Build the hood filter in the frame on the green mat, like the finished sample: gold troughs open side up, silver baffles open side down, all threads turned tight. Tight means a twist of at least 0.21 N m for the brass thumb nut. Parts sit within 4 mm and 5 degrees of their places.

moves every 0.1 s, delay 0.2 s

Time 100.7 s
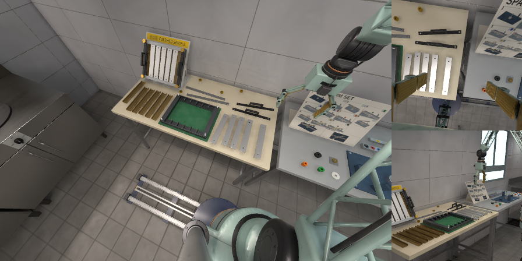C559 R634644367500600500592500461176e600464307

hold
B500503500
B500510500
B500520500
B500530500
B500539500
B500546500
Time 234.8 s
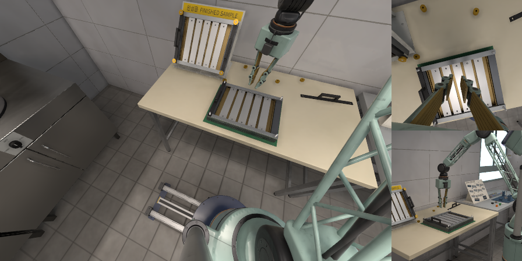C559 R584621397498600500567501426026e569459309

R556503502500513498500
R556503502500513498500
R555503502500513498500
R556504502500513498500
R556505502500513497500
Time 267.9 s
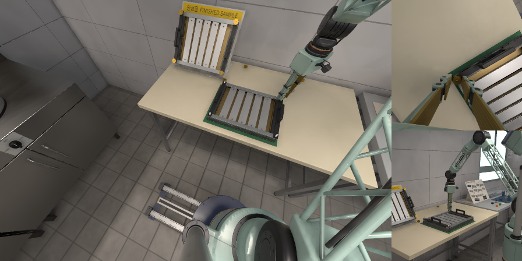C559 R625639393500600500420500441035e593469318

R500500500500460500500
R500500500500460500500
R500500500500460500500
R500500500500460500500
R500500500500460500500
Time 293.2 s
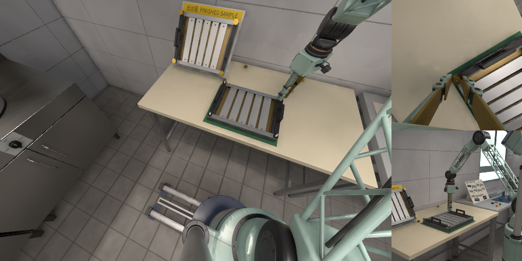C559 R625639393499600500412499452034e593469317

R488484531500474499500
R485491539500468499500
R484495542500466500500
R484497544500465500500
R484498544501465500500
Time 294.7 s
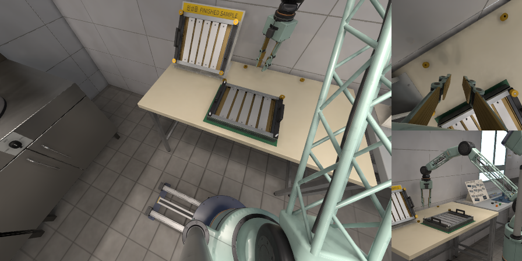C559 R602632453500600498560498420040e579498351

R485512541502467501500
R486513538502470500500
R488514532502475500500
R491513526502480500500
R495514516502487500500
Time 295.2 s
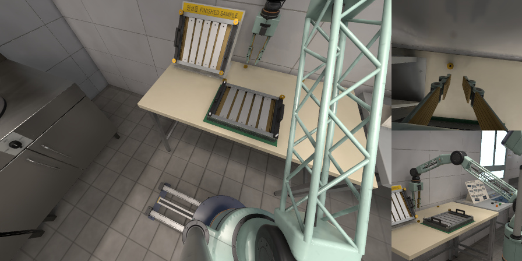C559 R594637474500600498595499468040e576519366

R497512508502494500500
R499507503
R500502501502500501500
hold
R500499500501500500500
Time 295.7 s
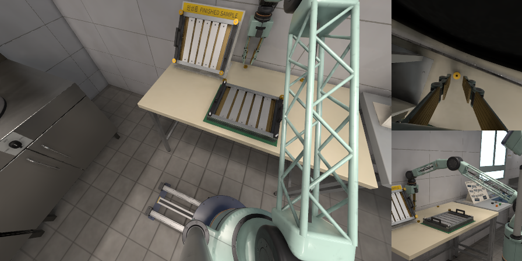C559 R592643480500600499599500484040e575524369

R500502501
R500509503
R501516504
R501518503
R501516501
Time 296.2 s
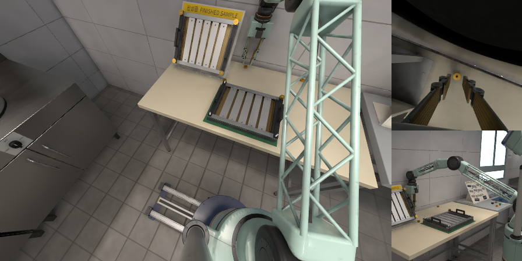C559 R592645481500600500599500485040e575526370

R500512500
R499507499
hold
hold
hold
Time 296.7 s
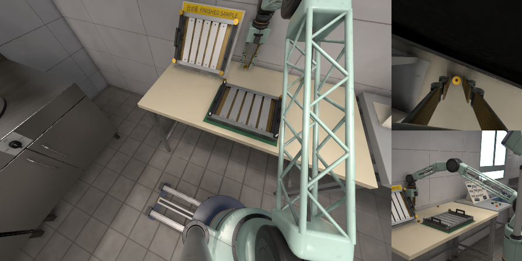C559 R592652481500600500599500484040e575528371

R500500501500500500476
hold
hold
hold
hold
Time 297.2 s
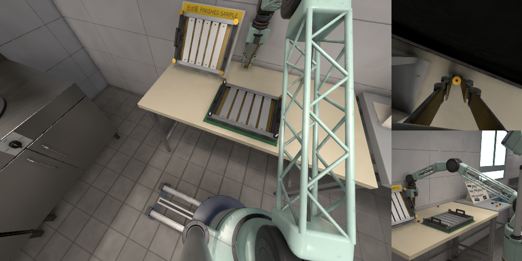C559 R592652481500600500599500484027e575529371

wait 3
R498490495500497500500
R494480489500492500500
R485476475500481500500
R477483463499471500500
R473485455499466500500
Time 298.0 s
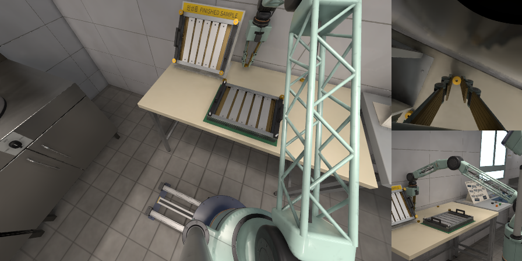C559 R589646476500600501600500499027e573519366

R473485453498465500500
R472487453498465500500
R472488453497464500500
R472487453497464500500
R472488453497464500500
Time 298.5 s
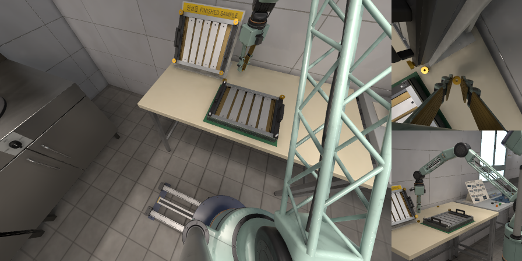C559 R574639451501600503579498561027e564492349

R472488453497464500500
R472488453496464500500
R472488453496464501500
R472488454497464501500
R472488454497464501500
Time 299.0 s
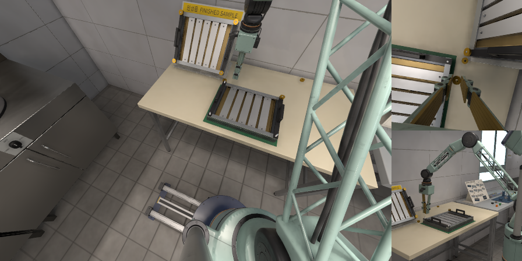C559 R559632426501600502523498597027e556474332

R472489454497464500500
R472491453497464500500
R472493453497464500500
R471496453498463501500
R471499453497463501500
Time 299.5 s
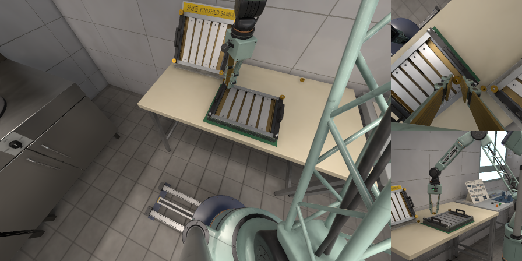C559 R544627400501600502456499590027e548461314

R471500453497463501500
R471501453498463501500
R472504453498464501500
R474506457498467501500
R483505474497479501500
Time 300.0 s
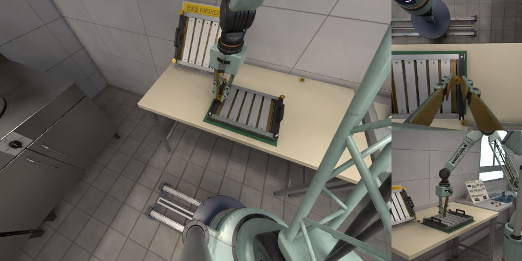C559 R528628374501600502408500540027e540452299

R494502491
hold
hold
R500500501500500500500
hold
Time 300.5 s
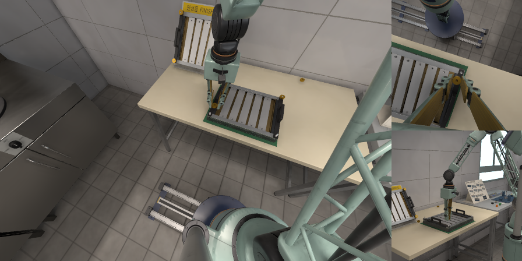C559 R524629367500600500403500523027e539451297

R500500500
R503500501500501500500 B500500502
R507500502 B500500505
R510500502500502500500 B500500509
R513500502500503500500 B500500513
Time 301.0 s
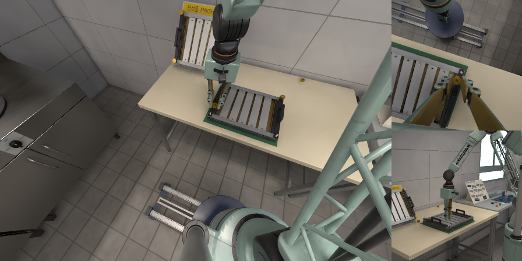C559 R525629368500600500403500523027e539451297

R517499502500503499500 B500500516
R520499503500504499500 B500500519
R521500503500504499500 B500500520
R523501502500504499500 B500500521
R523500501500504499500 B500500522
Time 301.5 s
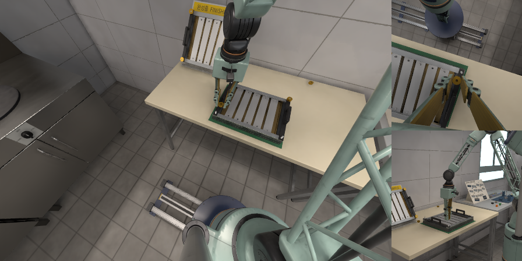C559 R535629369500600500404500529027e544451297

R522499501501504499500 B500500521
R521499501500504499500 B500500520
R519500501500504500500 B500500518
R516501501500503500500 B500500515
R513500500500502499500 B500500512
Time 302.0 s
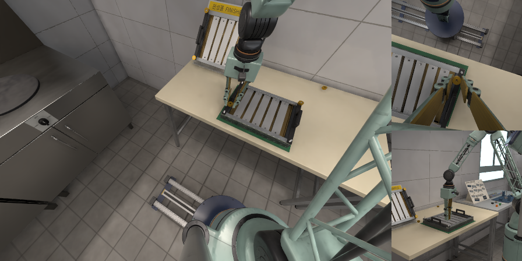C559 R546629370500600500407500536027e550451297

R509500500500502499500 B500500509
R505499500 B500500505
hold
R500500500
hold
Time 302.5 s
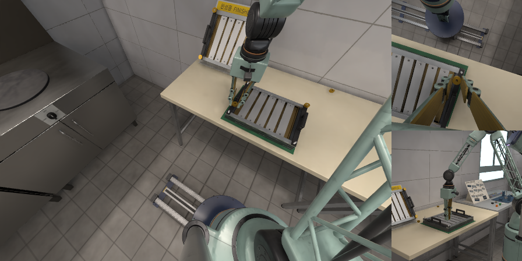C559 R550629370501600500408500539027e551451297

hold
hold
R497500497500497500500
R494501493500494501500
R490502490500491500500
R489504488500490500500
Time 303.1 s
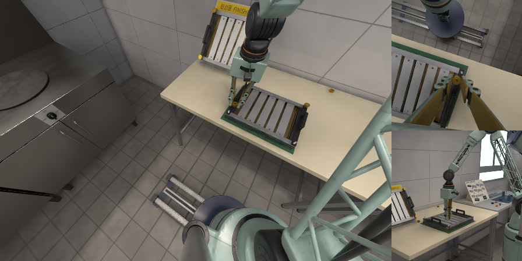C559 R549629369500600500407500536027e551451297

R489505488500490500500
R491507490500491501500
R494508493499494501500
R497508497499497501500
R499505499
